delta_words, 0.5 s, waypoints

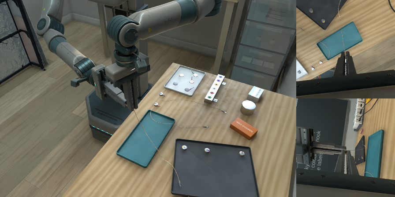R -79 577 617, 66 0 -75, 0 100 0, 7. L -54 566 587, 5 100 -5, -77 0 -64, 5. Camera 721, 0 67 74, 100 0 0

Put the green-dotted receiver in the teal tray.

R left 1 away 2 tipaway 0 open 15 L right 6 down 2 near 5 tipaway 1 close 5
